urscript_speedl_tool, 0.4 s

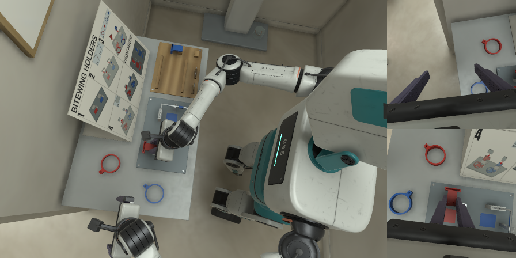R -49 902 187, -35 94 4, 13 0 99, 25. L -148 826 -70, -34 94 4, 11 0 99, 128. Base. Camera 960, 11 95 28, 99 -11 0

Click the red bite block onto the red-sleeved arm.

speedl(in_tool([0.002, -0.002, -0.005, 0.00, 0.00, 0.00]), a=5) # right
rq_move(180) # right
speedl(in_tool([0.000, 0.000, 0.000, 0.00, 0.00, 0.00]), a=5) # left
rq_move(0) # left
set_base([0.000, 0.000, 0.000])
